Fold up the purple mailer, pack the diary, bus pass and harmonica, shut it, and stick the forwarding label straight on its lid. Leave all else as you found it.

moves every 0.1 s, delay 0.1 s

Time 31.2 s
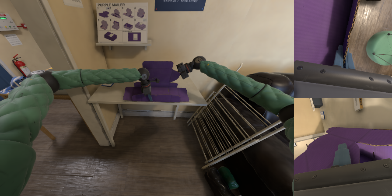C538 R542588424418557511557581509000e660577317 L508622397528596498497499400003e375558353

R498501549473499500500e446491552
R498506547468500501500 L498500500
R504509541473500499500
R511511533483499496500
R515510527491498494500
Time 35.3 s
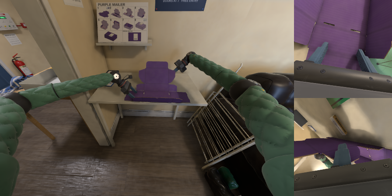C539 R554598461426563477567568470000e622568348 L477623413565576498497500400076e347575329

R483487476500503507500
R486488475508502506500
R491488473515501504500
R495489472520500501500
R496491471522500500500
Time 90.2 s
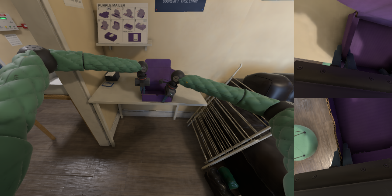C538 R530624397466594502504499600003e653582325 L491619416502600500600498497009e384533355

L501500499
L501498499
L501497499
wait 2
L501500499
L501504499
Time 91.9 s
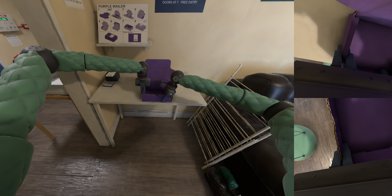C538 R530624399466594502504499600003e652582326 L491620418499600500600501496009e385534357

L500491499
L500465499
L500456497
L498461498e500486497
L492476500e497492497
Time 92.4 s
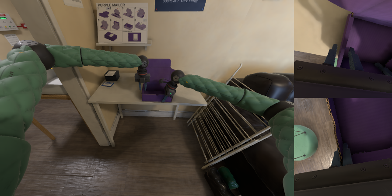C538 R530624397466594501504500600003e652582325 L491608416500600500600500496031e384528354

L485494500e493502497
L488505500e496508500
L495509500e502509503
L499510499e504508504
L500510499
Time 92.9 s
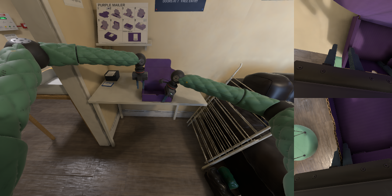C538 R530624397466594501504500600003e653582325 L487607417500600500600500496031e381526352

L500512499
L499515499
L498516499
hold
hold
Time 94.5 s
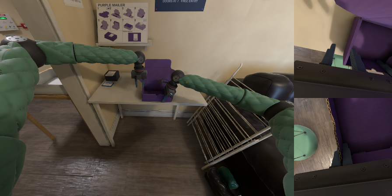C538 R530624397466594502504500600003e652582324 L483604416498600502600502501050e378524350

L451499504509475507522e482493487
L456503516509474507500e492497494
L461506527509474507500e503500502
L464507532509474508500e510502507
L464507533509474508500e513503509
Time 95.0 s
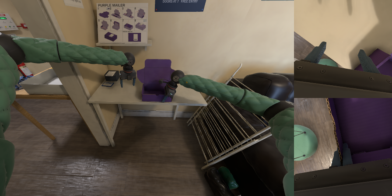C538 R530624397466594502504500600003e653582325 L459604422483598513588509546093e369519343

L464506533509474508500e516504511
L464505533509474508500e517506512
L464506533509474508500e519509514
L464506534509474508500e522509515
L465507533509475508500
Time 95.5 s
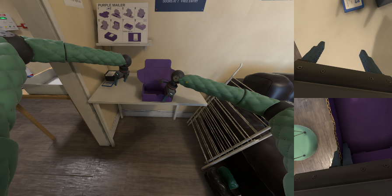C538 R530624397466594502504500600003e653582325 L439608440461591514553509584093e374520347

L466508534509476508500
L467511536508481506500
L472513534505488504500e525522517
L483508520503495502500
L496501506501499501500
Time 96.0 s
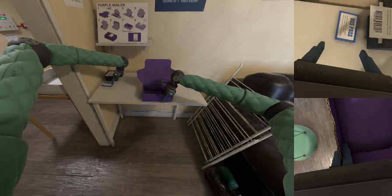C538 R530624397466594502504500600003e653582324 L421614459447584508517501599093e384527353

L500498500
hold
L499501499
L494506498500500499500
L488511497
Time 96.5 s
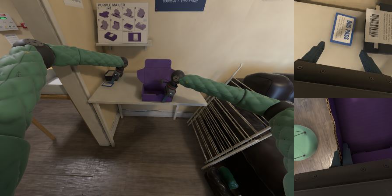C538 R530624397466594502504500600003e653582324 L419615461446584508516500599093e385527354

L484513498500500499500
L485512498
L488509499500500499500
L491507500e500517503
L492505500e500519504
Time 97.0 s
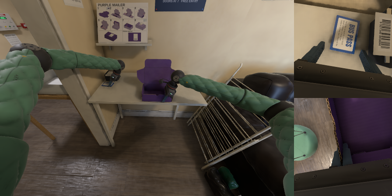C538 R530624397466594502504500600003e653582324 L412622460448585508515500599093e380531352

L493505500e501519504
L496502500
L498500499
hold
hold
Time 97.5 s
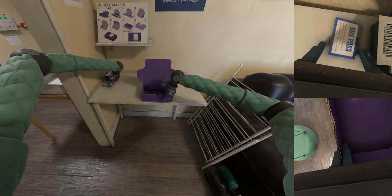C538 R530624397466594502504500600003e653582324 L409624461448585508515500599093e377536352

L500498499500500500460
L500499499500500500460
L500499499500500500460
L500498499500500500460
L500498499500500500460
L500498499500500500490
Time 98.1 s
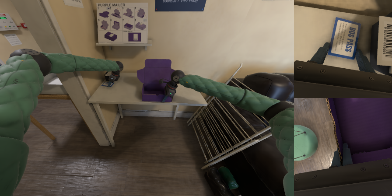C538 R530624397466594502504500600003e653582324 L409624461448585508515500599069e377536352

L501498499500500500490
L506494498500500500490
L512490496
L516484486
L517482478
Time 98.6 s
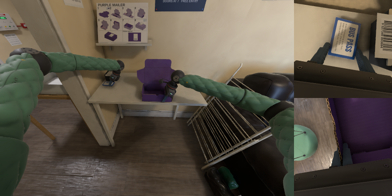C538 R530624397466594502504500600003e653582324 L413621459448585508516500599069e378535352

L510487483
L504495493
hold
hold
L499498482501512500500e487495492
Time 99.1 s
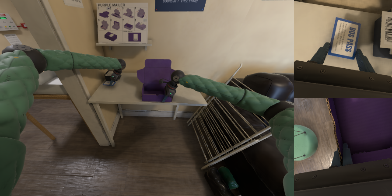C538 R530624397466594501504500600003e653582325 L417618454448585508516501599069e376532350

R499505499 L499496464501525500500
R498501499 L498495456500533500500
R496497499 L499496458499534500500e458496468
R484496500 L499497459499535500500e459497466
R471496501 L499496459500536500500e458501463
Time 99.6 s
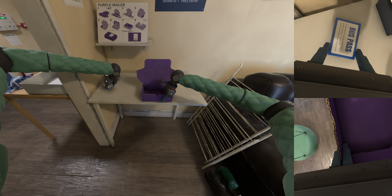C538 R529623397466594501504500600003e652582325 L416616436458585533561500579069e357526336

R464497500 L499497458500535499500e456513460
R463498500 L499497458499535499500e455523457
R464498501 L499497459499535500500
R464498502 L500496459500535500500
R465499501 L500497457500530500500
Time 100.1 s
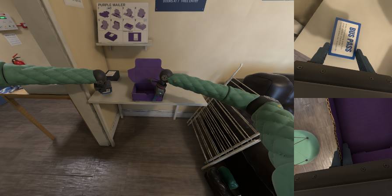C538 R510623398466594501504500600003e640583335 L417615414487585551597501524069e332532311

R468499500 L500497460500522500500e477510464
R480499500 L501497475500512500500
L501498491
hold
L501499500500500500500
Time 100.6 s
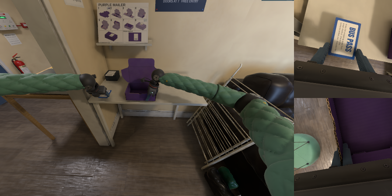C538 R499623399466594501504500600003e631583342 L417614401501585553600500497069e321536294

R500498499500499500540 L500498499
R500498499500499500540
R500498499501500500540
R501499499501500500540
R502500499500500500540
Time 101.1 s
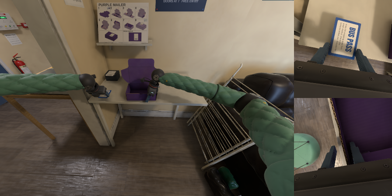C538 R499622399466594501503500600043e630583342 L416614401501585553600500497069e321536294

R502500499500500500540
R501499499500500500540
R500498499500500500526
hold
hold
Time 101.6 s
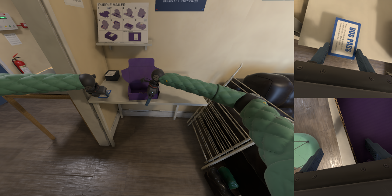C538 R499623399466594501503500600110e630583342 L416614401501585553600500497069e321536294

R501498499
R501493499
R501486499
R501476499
R501468499
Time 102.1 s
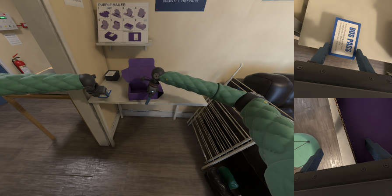C538 R499619399466594501503500600110e630582342 L416614401501585553600500497069e321536294

R501463499
R504465500
R522472503
R542481505
R553484506
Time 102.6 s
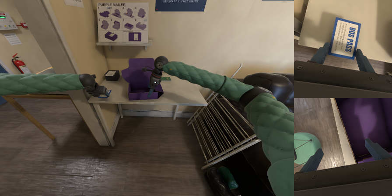C538 R506603400466594501503500600110e633574342 L417614401501585553600500497069e321536294

R553485508
R548488517
R541492528
R531498539500500498500
R523502546500499495500
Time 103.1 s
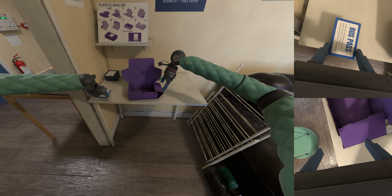C538 R530597411466594501503500600110e646571333 L416614401501585553600500497069e320536294

R518504548500498491500
R517504549501498488500
R517504549501498487500
R518504550501498487500
R517504549501498487500
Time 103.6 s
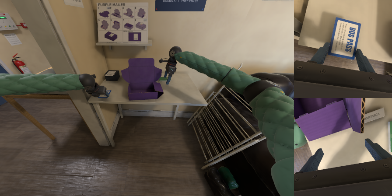C538 R540600438484599499499501600110e634566342 L416614401501585553600500497069e321536294

R517504550502498487500
R517504551502498487500
R515505550501498487500
R504509548501498487500
R490513543502498487500
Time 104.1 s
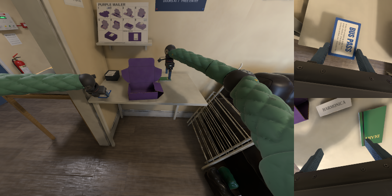C538 R549603465506600499496501600110e612558354 L416614401501585553600500497069e321536293

R473517533502498489500
R463516519502499492500
R474510507502499495500
R491503501
R502499499
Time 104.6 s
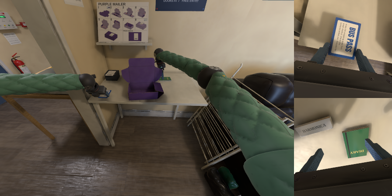C539 R537611478521598501493500600110e582557362 L417614400501585553600500497069e322536293

hold
R499499499500500500500 B500499500
B504496500
B510491500
B516485500
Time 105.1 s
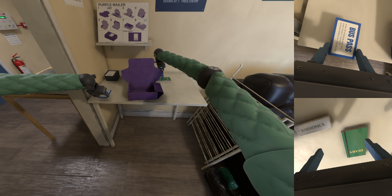C538 R537611478521598502493500600110e581557362 L417614401502585553600500497069e321536294

B520482500
B520482500
B516485500
B511490500
R498494495
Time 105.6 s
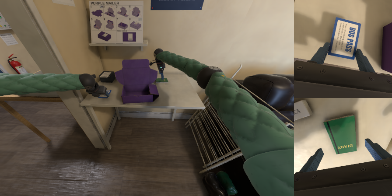C539 R536612477521598501493500600110e579557360 L416614400501585553600501497069e320536292

hold
hold
hold
hold
hold
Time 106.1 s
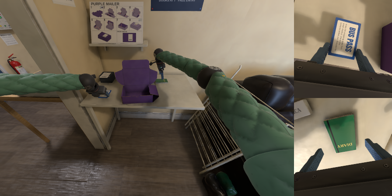C538 R537611478521598501493500600110e581557362 L417614401501585553600500497069e321536293

hold
hold
R501498497 L501510499
L501521499e504513511
L501521499e502516509
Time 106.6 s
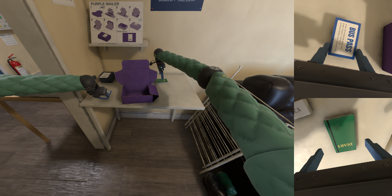C538 R536611478521598501493500600110e581557362 L417618401501585553600500497069e321537294

L501514499e503514508
L501506499
hold
hold
hold
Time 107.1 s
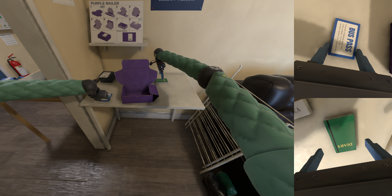C538 R537611478521598501493500600110e581557362 L417623401501584553600500497069e321541295

R502496488502492504460 L500499499499500500513
R503492475504484508460
R506489468505480511460 L502497499
R504488464507475514473 L502491499
R503487460508470517500 L500486499
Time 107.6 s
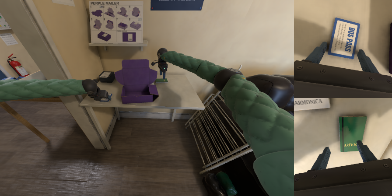C539 R537608468508599511470491595070e601558357 L417622401501585553600500497082e321541295

R502490457508467518500 L500480499
R499492457508467518500 L504476500499500500500
R497496457508467518500 L517474502492498500500
R495499458508467518500 L531472505485497500500e529472543
R494503458508467519500 L539473507480496500500e538468552
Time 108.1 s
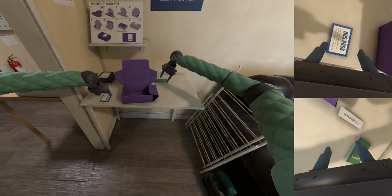C538 R537604446466592519429461558064e635569342 L421611402501589546600499499082e322538297

R493504459508467519500 L541476507479495500500e540474551
R491503457508466518500 L543482506479495499500e544480551
R490501456508468517500 L544489506480496499500e548485551
R490502455506474514500 L544496507483497500500e547493548
R492503458504481511500 L541504506487497500500e544500543
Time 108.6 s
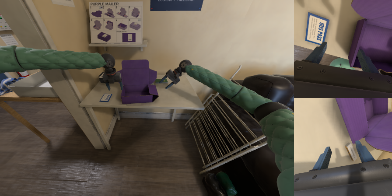C538 R532607423433574501426433505064e648586328 L443602406500600510600500507082e342524322

R495501473502489506500 L525519503492498500500e530507530
R499499490501496502500 L507530500
L498520499
hold
hold
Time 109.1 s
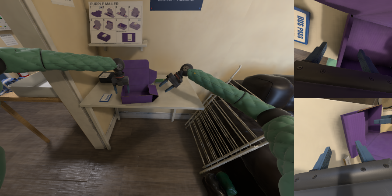C539 R530607414428569494431427493064e651592323 L452612407499600499600501509082e353526333

L501498499
hold
hold
R499499500 L499499500
hold
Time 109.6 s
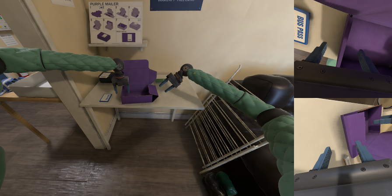C538 R530607414428569493432427493064e651592323 L452612407500600500600500509082e353526333

R499499499
hold
hold
L499498499500500500496
hold
L500499499500500500496
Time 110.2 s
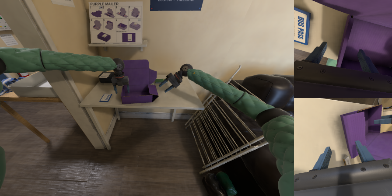C538 R530608414428569493431427493064e650592323 L452612407500600500600500509078e353527333

hold
L500498499501500500496
L500498499
L500498499500500500496
hold
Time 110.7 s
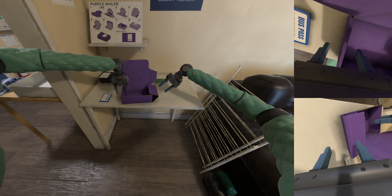C538 R530608414428569493431427493064e650592323 L452612407500600501600500509070e353527333

L500499499500500500496
hold
L500498499500500500496
hold
L500498499500500500496
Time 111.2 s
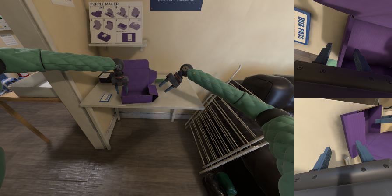C538 R530608414428569493431427493064e650592323 L452612407500600500600500509058e353527333

L500499499
L500499499500500500496
hold
L500498499500500500496
hold
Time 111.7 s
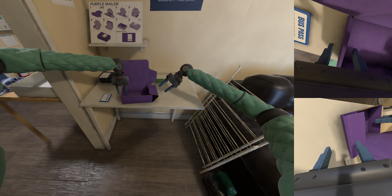C538 R530608414428569493431427493064e650592323 L452612408500600500600500509050e353527333

L501499499500500500496
hold
L500498499500500500496
hold
L500498499501500500496
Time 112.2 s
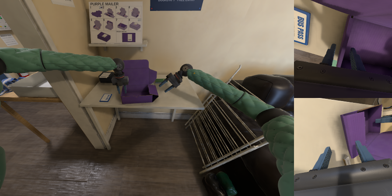C538 R530608414428569493431427493064e650592323 L452612408500600500600500509038e353527333

hold
L500499499500500500496
hold
L500499499500500500496
hold
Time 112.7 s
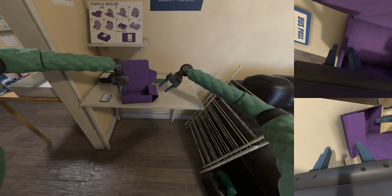C538 R530608414428569493431427493064e650592323 L452612408500600500600500509030e353527333

L500498499500500500496
hold
L500498499500500500496
hold
L500499499500500500496
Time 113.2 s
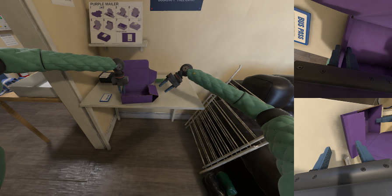C538 R530608414428569493431427493064e650592323 L452612408500600500600500509018e353527333

hold
L500498499500500500497
hold
L500498499500500500497
hold
